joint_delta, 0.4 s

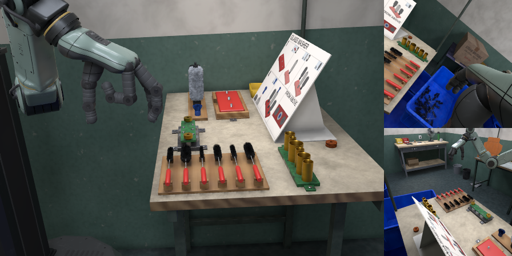R joints 60 50 90 38 -114 -38, 506 -480 1111, 4 0 -100, 100 4 4, 96, tips 20 -2 149, 30 111 150, 8 115 150, -13 49 80. Torso joints 613. Base. Camera 713 -1136 1349, -11 92 -38, 99 10 -5

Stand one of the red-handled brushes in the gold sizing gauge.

R443405594521541522468t500517500i500483500m500482500r500500500 B500500500
